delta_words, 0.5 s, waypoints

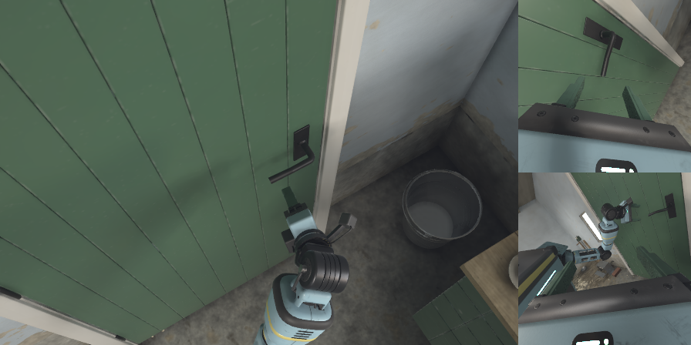R 456 953 85, -98 7 19, 20 34 92, 110. L 15 1052 386, -23 55 80, 32 82 -48, 70. Camera 2143, -5 91 40, 100 5 0

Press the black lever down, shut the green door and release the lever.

done
